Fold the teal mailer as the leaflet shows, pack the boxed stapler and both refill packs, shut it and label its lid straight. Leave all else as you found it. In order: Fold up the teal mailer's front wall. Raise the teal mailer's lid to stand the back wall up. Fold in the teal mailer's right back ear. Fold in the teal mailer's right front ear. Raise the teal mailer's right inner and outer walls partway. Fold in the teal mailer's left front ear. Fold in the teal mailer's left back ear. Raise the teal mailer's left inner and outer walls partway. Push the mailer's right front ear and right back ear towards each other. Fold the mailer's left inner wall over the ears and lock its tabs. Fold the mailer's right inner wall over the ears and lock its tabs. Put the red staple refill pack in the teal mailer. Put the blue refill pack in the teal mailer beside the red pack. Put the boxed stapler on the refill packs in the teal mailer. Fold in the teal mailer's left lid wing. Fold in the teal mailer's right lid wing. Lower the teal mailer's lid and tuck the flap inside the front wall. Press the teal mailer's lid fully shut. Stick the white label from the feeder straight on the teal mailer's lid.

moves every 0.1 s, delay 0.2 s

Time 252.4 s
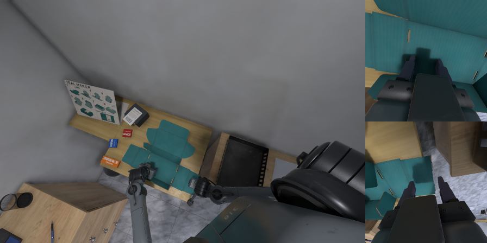C569 R514743241492600504591509459060e597644236 L447746266510597524592500460055e468652177 E463569

R495505503
R493502504
R495500502
R496498502
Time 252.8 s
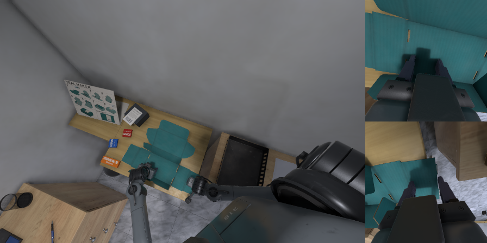C569 R512747243492600504591509459060e593645235 L447746266510597524592500460055e468652177 E463569

R496493502
R495487502501500503500
R492482503502500505500
R489479505502500505500e508497507
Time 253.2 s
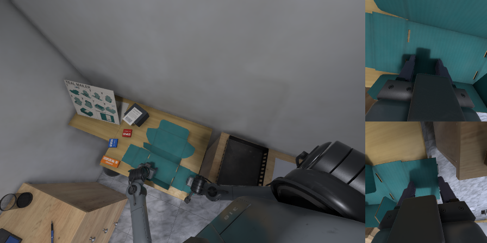C569 R512745243493600503591508459061e592646235 L447746266510597524592500460055e468652177 E463569

R485479507502500506500e505499508
R485482507502500506500
R499491500502500504500
R514502494
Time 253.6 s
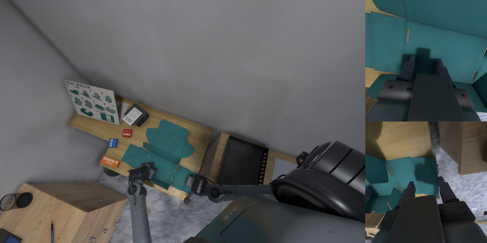C569 R508737244487599506590514460061e596644237 L447746266510597524592500460054e468652177 E463569

R517515492500500501500
R512523495499500499500
R502521499
R497514502
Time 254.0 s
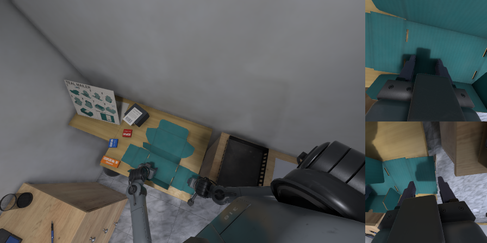C569 R513740242485599506590516460060e600643237 L447746266510597524592500460054e468652177 E463569

R495506502501500501500
R495499503501500502500
R495491502501500503500
R494483503502500504500e507498506
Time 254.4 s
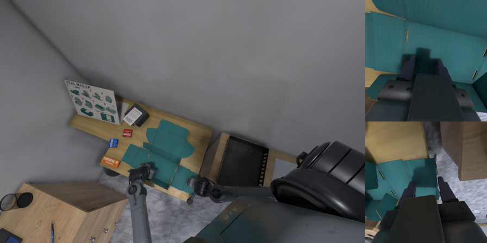C569 R511745243485599507590517460060e596644235 L447746266510597524592500460054e468652177 E463569

R489475505503500506500e509497508
R486472507503500508500e509496506
R488481505502500506460e506498504
R494493503501500503460
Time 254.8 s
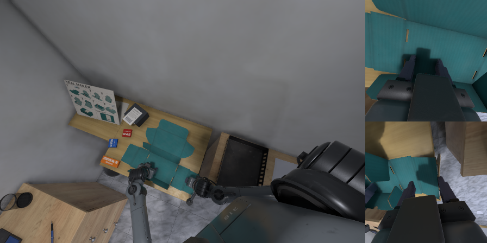C569 R508737244479597510589523461061e599643237 L447746266510597524592500460054e468652177 E463569

R498498501501500501460
R500500501501500501460
R499500501500500501460
R500500501500500500472
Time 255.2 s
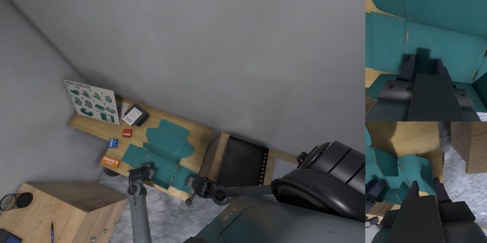C569 R506734245475596511588527461035e601643238 L447746266510597524592500460054e468652177 E463569

hold
hold
hold
R505501498
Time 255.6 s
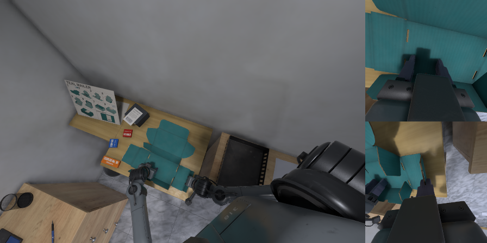C569 R505734246474596512587529461002e601643238 L447746266510597524592500460055e468652177 E463569

hold
hold
R503491499499500497500
R500481501498500495500
R493475504497500492500
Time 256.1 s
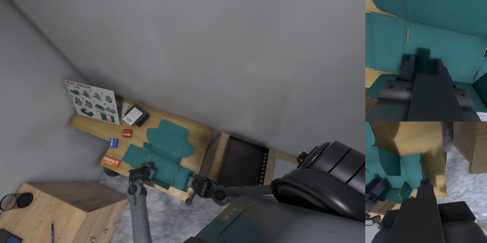C569 R505733246473596512587529461002e601643238 L447746266510597524592500460055e468652177 E463569

R486471507496500490500
R479473509495500489500
R476478511495500488500
R476484510495500489500
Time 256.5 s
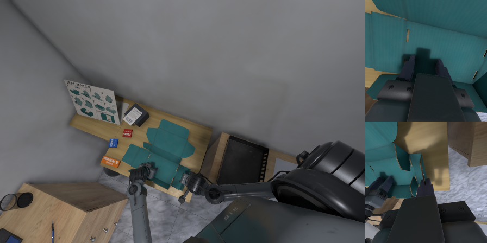C569 R499722248484598507590518460002e596645241 L447746266510597524592500460055e468652177 E463569

R479488509496500490500
R481492508496500491500
R483494508496500491500
R489495505
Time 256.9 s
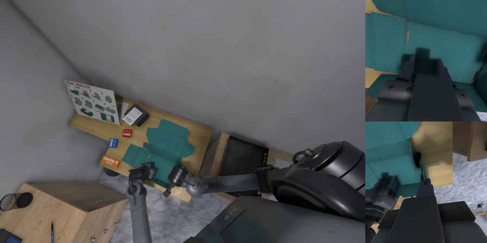C569 R489716253500600500591500459002e578651247 L447746266511597524592499460055e468652177 E463569

hold
L502508497
R500498499500501500500
hold
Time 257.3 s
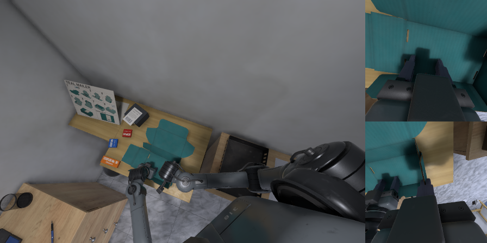C569 R485716255506600497591493460002e569652249 L447746266511597524592499460055e468652177 E463569

hold
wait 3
R513500495504500507500
R525503490507500515500 L502506497
R531506487508500517500 L502498496
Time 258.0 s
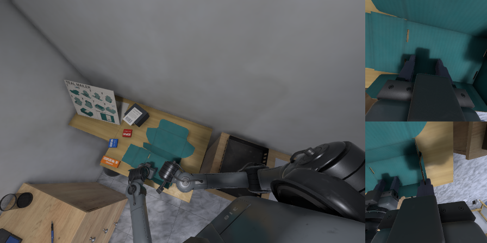C569 R485716254507600497591493459002e569652249 L447746266511597523592499460055e468652177 E463569

R529508487508500517500 L501488495
R526512489508500518500e553478486 L498480498
R526516489508500518500e547477491 L496477498500500501488
R529511490505499511500 L493471496500500500500
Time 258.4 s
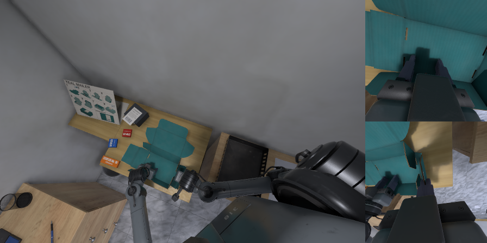C569 R496718249482598508590519460002e592647244 L447743265511597523592499460055e469652175 E463569

R533504491502498504500 L487464495500501500475
R533501492500498500500 L484462493
R531501493500498499533 L484464493
R519501495500498500500 L491478495
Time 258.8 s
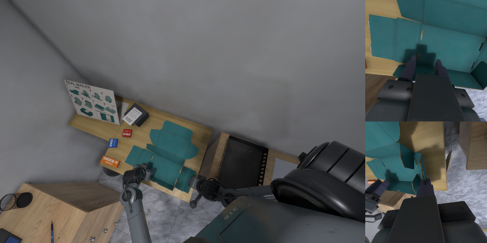C569 R509722245465593515585538463002e610638242 L444730263510597524592500460042e473652171 E463569

hold
hold
hold
hold
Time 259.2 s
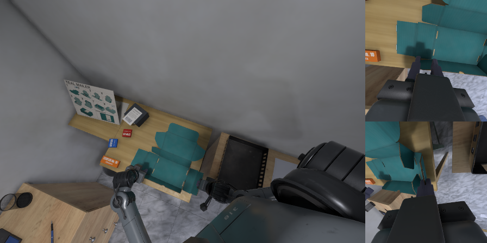C569 R518722243465593514586538465009e616633244 L440720261510597524591500460030e477651172 E463569

L500500500
hold
R500500500
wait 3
Le492501499
L500500501e484502496
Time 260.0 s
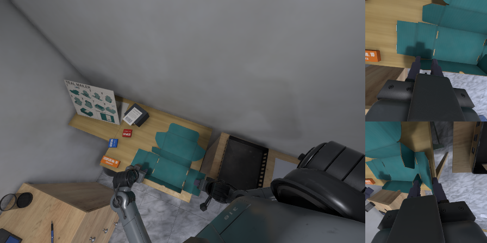C569 R518722243465593514586537465035e616633244 L440720261510597523591500460030e477651172 E463569

Le480502496
Le479501496
R502493499500499499507 L500498492499500498479e491500499
R506476498501495497500 L500492473495500494500e522499512
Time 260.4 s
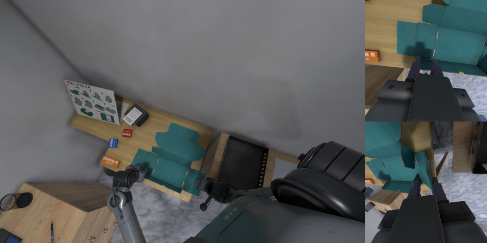C569 R518722243465593514586537466035e616633244 L440720261510597523592500460030e471652171 E463569

R508469497502493496500 L502491464493499492500e537497522
R506482499 L503496478e516498515
R500495500 L500500493e490501503
R498500500500500500500 Le477502498
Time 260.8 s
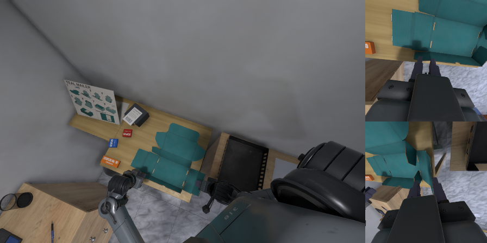C569 R520714242468594513589535471035e619631245 L440718252517597518592492461013e476651174 E463569

L500500500e474501496
Le463501491
Le464499489
L501500501500500499500e456498486
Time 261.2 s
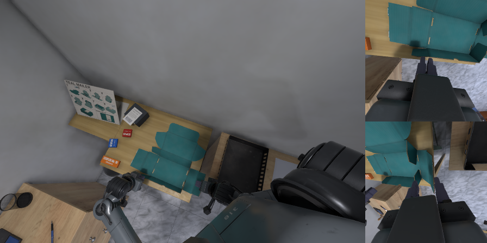C569 R520712242468594513590534472042e619631245 L440717251518597517591490461007e470652174 E463569

Le459495487
Le463494489
Le463492490
Le463491492
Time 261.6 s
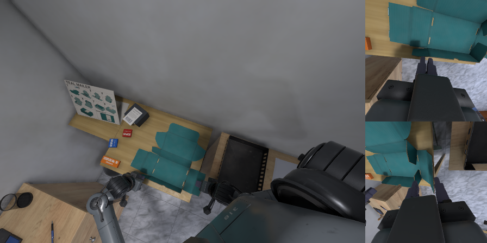C569 R520713242468594513590534472042e619631245 L440717250518597517591490461007e454651168 E463569

Le463489494
Le464487496
Le465485498
Le466484500
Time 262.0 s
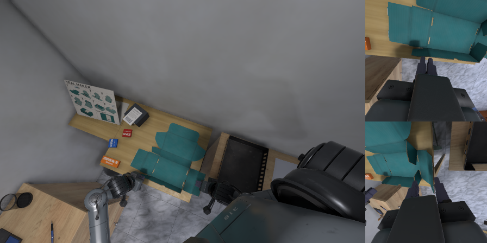C569 R520713242468594513590534472042e619631245 L440717250518597517591490461007e437647165 E463569

L500500500e467483502
R499499501500498499504 L500500496500500499493e470483500
R494493503502486493500 L497498477498496498500e480485483
R487487505504474487508 L494496457497491497500e489485463
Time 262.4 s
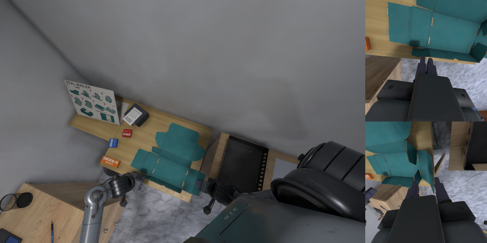C569 R520713242468594513590534472042e619631245 L440718250518597517591490461007e422640165 E463569

R481486502503468487500 L492496448498488497500
R477489500503466489500 L490497449499486498500
R473494498504466492500 L490499450499485498500
R467497495504465495500 L489499450500485499500
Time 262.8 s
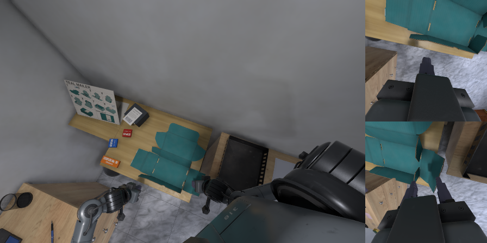C569 R516709243477597509597523498050e610638252 L438716238519597516594486470000e416633151 E463569

R465499491503464497500 L490499449500485499500
R464500491503465499503 L491499449500485498500
R464500492503466499500 L490499450500485498500
R463500492503465500500 L489499450500485498500
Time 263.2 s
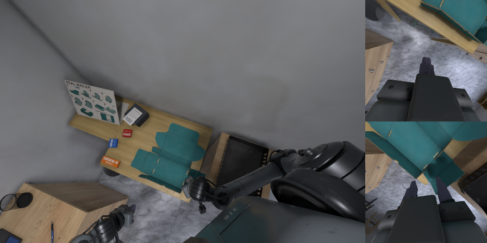C569 R501707241484599504582511556050e594645261 L433716212517597519599484495000e414619129 E463569

R464500491503465500500 L489499449500485498500
R465501491503465500504 L491499453500487498500
R463500493503465501500 L495499472500492499500
R464500492503465501500 L498500491
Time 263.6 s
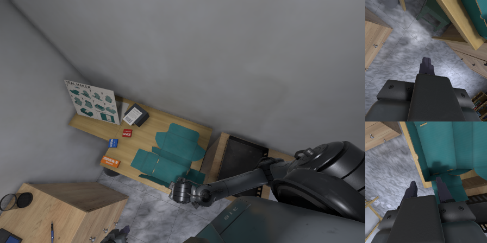C569 R485707237484599500542507591053e582650254 L428715190515596523596480518000e410598117 E463569

R465500493503465501500
R467500493503468502500
R479500494502480502500
hold
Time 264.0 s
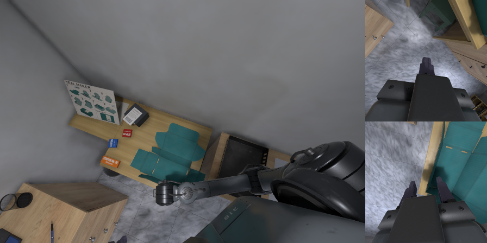C569 R471707234484599497495503600054e567652247 L427715182514596524595479525000e408591116 E463569

hold
hold
hold
B500500494
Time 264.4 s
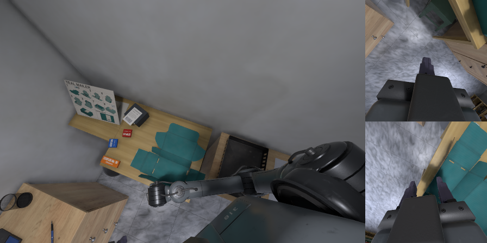C569 R464707233484599495470500596054e563652246 L427715182515596524595479525000e408591116 E463569

B499501482
B498502469
B497502458
B496503449
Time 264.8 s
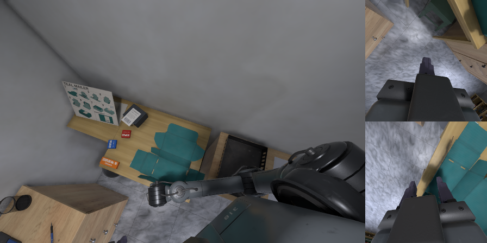C569 R464707233483598495471500596054e563652246 L427715182515596524595480525000e408591116 E463569

B496503440
B496504433
B496504428
B495504426
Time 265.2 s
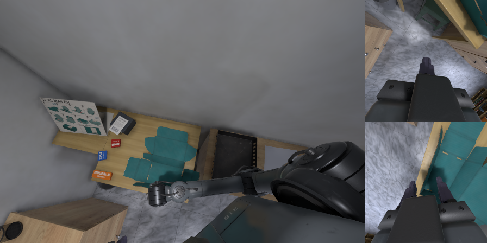C569 R464707233483598495471500596054e563652246 L427715182514596524595480525000e408591116 E463569

B495504425
R500500500 B495504427
B496504431
B496504437
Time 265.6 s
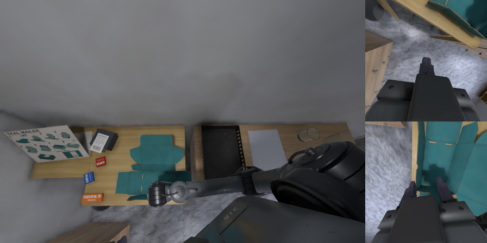C569 R464707233483598495471500596054e564652244 L427715182514596524595480525000e405591119 E463569

B496503445
B497502454
B498502465
B498502477
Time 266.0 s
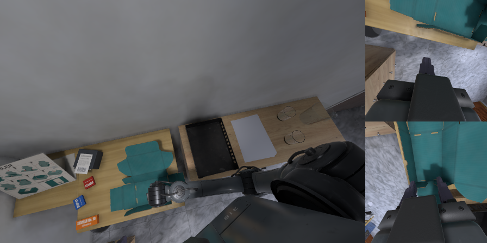C569 R464707233483598495471500596054e563652246 L427715182514596524595480525000e408591116 E463569

B499501489
hold
hold
hold
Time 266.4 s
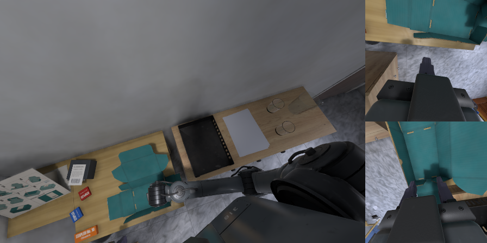C569 R464707233483598495471500596054e563652246 L427715182515596524595480525000e408591116 E463569

hold
hold
hold
R500503500e500503500 L500503500e500503500
R500511500e500511500 L500511500e500511500
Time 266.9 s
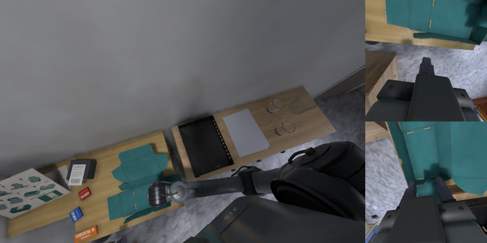C569 R464707233483598495471500596054e563652246 L427715182515596524595480525000e408591116 E463569

R500519500e500518500 L500519500e500519500
R500522500e500521500 L500522500e501522500
R500521500e500521500 L500521500e501521500
R500517500e500520500 L500517500e498517501
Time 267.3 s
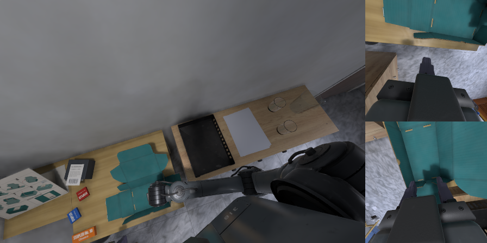C569 R464708233483598495471500596054e563651246 L427716182515596524595479525000e408591116 E463569

R500509500e500512500 L500509500e498509501
hold
L500500500
hold
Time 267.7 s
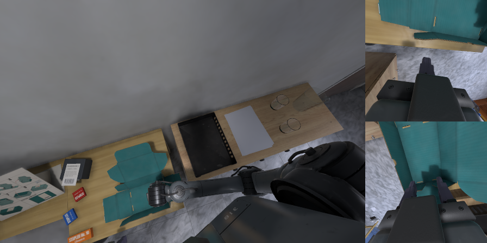C569 R464707233483598495471500596054e563652246 L427715182514596524595480525000e408591116 E463569

hold
hold
E510500
E532500
E563499
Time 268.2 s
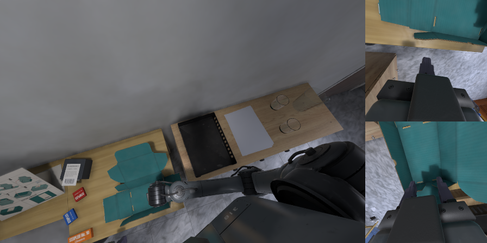C569 R463707233483598495471500596054e563652246 L427715182515596524595480525000e408591116 E463569

E595499
E622499
E641499
E649498
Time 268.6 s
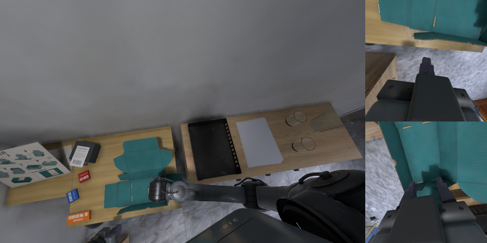C569 R464707240483598499493500600054e563652230 L417715199519596520598480503000e383591138 E476569

E645498
E631498
E607499
E574499
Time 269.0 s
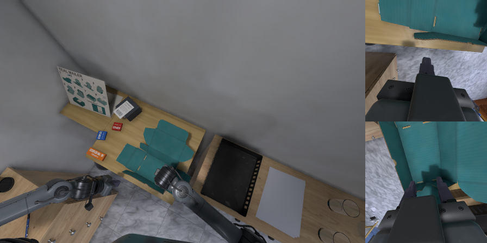C568 R473707258485598509553500585054e548652191 L411715252527596505581480445000e348592223 E512568

hold
hold
hold
hold
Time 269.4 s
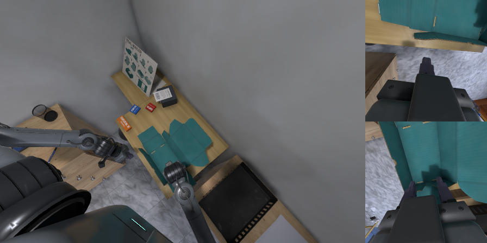C568 R483707265490598514581500559054e528652175 L423715283527596494554480419000e354592279 E534568

hold
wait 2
R498521504
R495541509
R494545510
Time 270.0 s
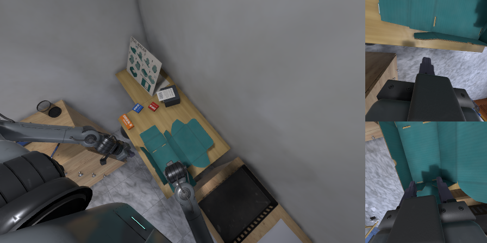C568 R483707265490598514582500557054e526652174 L424715284527596493553480417000e355592282 E535568

R495541509
R498534505
R499526502
R500518501
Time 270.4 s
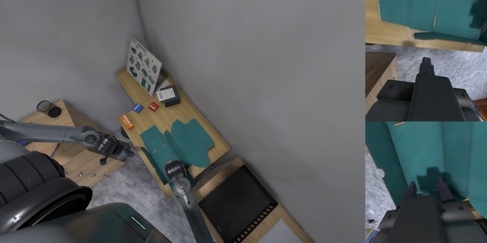C568 R481723268490599514582500557054e524652181 L424715284527596494553480417000e355592282 E535568

R500511501
R499508500
R499507500
hold
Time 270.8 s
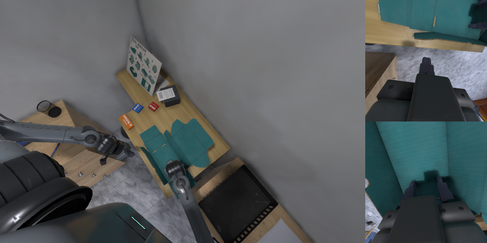C568 R481734270490598514582500557054e523652184 L424715284527596493553480417000e355592282 E535568

hold
hold
R499507499
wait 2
L505516504
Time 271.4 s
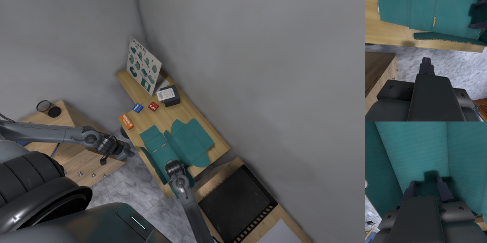C568 R481735270491599514582500557054e523651185 L424715284527596493553479418000e355592282 E535568

L511532507
L514535510
L512530515499500501500
L513520524498500503500
